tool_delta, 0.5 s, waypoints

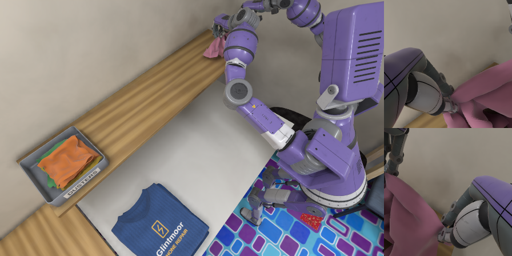R 239 551 990, -34 94 8, -81 -34 48, 0, tips 16 38 125, 22 51 126, 5 51 126, -13 47 121. L 135 550 901, -12 94 33, 57 34 -75, 0, tips 15 -40 126, 22 -52 126, 5 -51 126, -13 -47 122. Base. Camera 1826, 0 83 56, 100 0 0

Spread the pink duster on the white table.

R542497459495499500500t506546472i495471484m500485491r500500500 L481518448505498501500t506452471i495530484m500514492r500500500
